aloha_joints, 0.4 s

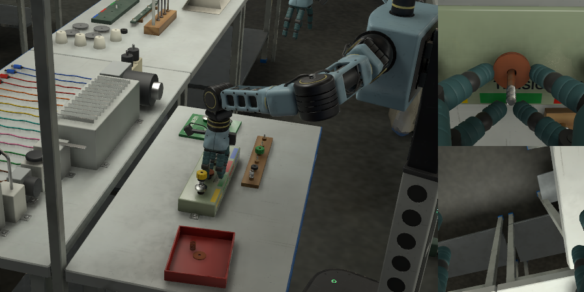R joints 112 55 -94 111 -73 98 147, 426 -204 285, 0 0 -100, 0 100 0, 112, tips 19 -66 131, 19 66 131, -19 66 131, -19 -66 131. L joints 38 91 -57 110 -96 71 -54, 375 437 64, 0 0 -100, 27 -96 0, 27, tips 18 22 131, 19 -21 131, -19 -11 128, -19 10 129. Torso joints 751. Base. Camera -331 1830 981, 40 -79 -47, -88 -48 6
[0.655, 1.592, -0.992, 1.929, -1.679, 1.246, -0.941, 0.24, 0.018, 0.022, 0.131, 0.019, -0.021, 0.131, -0.019, -0.011, 0.128, -0.019, 0.010, 0.129, 1.954, 0.954, -1.646, 1.944, -1.277, 1.711, 2.574, 1.00, 0.019, -0.066, 0.131, 0.019, 0.066, 0.131, -0.019, 0.066, 0.131, -0.019, -0.066, 0.131, 0.751, 0.000, 0.000, 0.000]

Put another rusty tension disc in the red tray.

[0.684, 1.626, -0.957, 1.958, -1.638, 1.298, -0.946, 0.11, 0.018, 0.017, 0.129, 0.019, -0.011, 0.128, -0.019, -0.011, 0.129, -0.019, 0.010, 0.129, 1.954, 0.955, -1.646, 1.945, -1.277, 1.711, 2.574, 1.00, 0.019, -0.066, 0.131, 0.019, 0.066, 0.131, -0.019, 0.066, 0.131, -0.019, -0.066, 0.131, 0.751, 0.000, 0.000, 0.000]
